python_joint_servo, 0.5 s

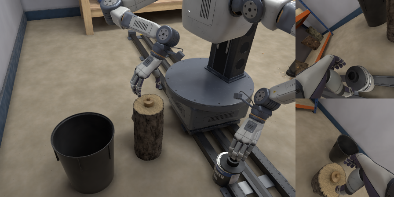R joints 73 10 -99 115 -142 98 -74, 409 60 375, -6 -1 -100, 100 0 -6, 74, tips 15 2 124, 21 91 126, 4 92 125, -12 93 122, -27 93 108. L joints -8 87 -77 127 -38 -57 130, 194 386 210, 0 0 -100, -97 -26 0, 76, tips 15 -1 124, 21 -92 125, 4 -92 125, -12 -93 122, -27 -93 108. Torso joints 199. Camera 828 733 941, -42 -67 -61, -85 52 1
right.servo_j([1.276, 0.170, -1.719, 2.012, -2.476, 1.704, -1.295])
right.gripper.move(0.074)
right.move_thumb(0.015, 0.002, 0.124)
right.move_index(0.021, 0.091, 0.126)
right.move_middle(0.004, 0.092, 0.125)
right.move_ring(-0.012, 0.093, 0.122)
right.move_little(-0.027, 0.093, 0.108)
left.servo_j([-0.147, 1.519, -1.350, 2.218, -0.670, -0.991, 2.275])
left.gripper.move(0.076)
left.move_thumb(0.015, -0.001, 0.124)
left.move_index(0.021, -0.092, 0.125)
left.move_middle(0.004, -0.092, 0.125)
left.move_ring(-0.012, -0.093, 0.122)
left.move_little(-0.027, -0.093, 0.108)
torso.move(0.199)

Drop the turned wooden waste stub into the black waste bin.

right.servo_j([1.250, 0.167, -1.757, 1.984, -2.509, 1.676, -1.288])
right.gripper.move(0.063)
right.move_thumb(0.015, 0.008, 0.124)
right.move_index(0.021, 0.086, 0.126)
right.move_middle(0.004, 0.086, 0.125)
right.move_ring(-0.012, 0.087, 0.122)
right.move_little(-0.027, 0.087, 0.109)
left.servo_j([-0.146, 1.519, -1.349, 2.218, -0.667, -0.991, 2.272])
left.move_index(0.021, -0.093, 0.125)
left.move_ring(-0.013, -0.093, 0.122)
left.move_little(-0.028, -0.094, 0.108)
